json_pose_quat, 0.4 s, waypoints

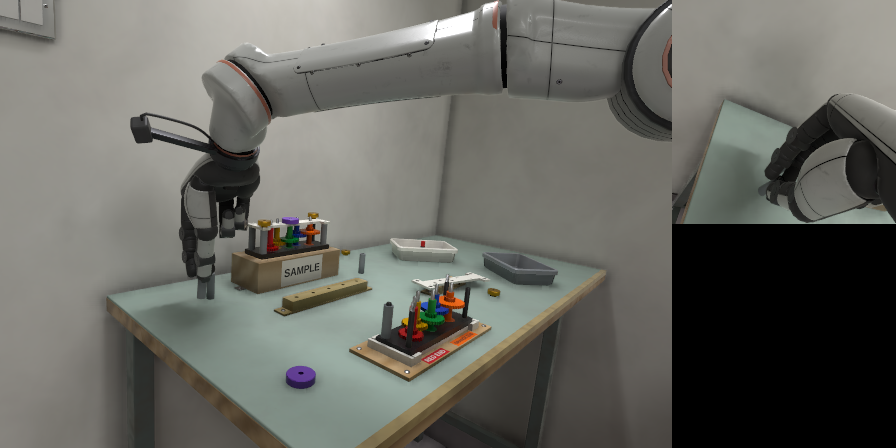R 551 615 880, 4 1 -100, 94 34 4, 2, tips 22 55 177, 34 76 178, 9 81 179, -14 58 87, -31 57 79. Base. Camera -83 515 1065, 97 -16 -17, -15 -99 7
{"arm": {"position": [0.551, 0.615, 0.880], "rotation": [0.015, 0.575, 0.818, 0.016], "gripper": 0.002, "thumb": [0.022, 0.055, 0.177], "index": [0.034, 0.076, 0.178], "middle": [0.009, 0.081, 0.179], "ring": [-0.014, 0.058, 0.087], "little": [-0.031, 0.057, 0.079]}, "base": [0.000, 0.000, 0.000]}

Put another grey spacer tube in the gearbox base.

{"arm": {"position": [0.522, 0.558, 0.898], "rotation": [0.012, 0.445, 0.895, 0.020], "gripper": 0.000, "thumb": [0.022, 0.061, 0.175], "index": [0.034, 0.075, 0.178], "middle": [0.009, 0.076, 0.177], "ring": [-0.015, 0.059, 0.086], "little": [-0.030, 0.057, 0.079]}}
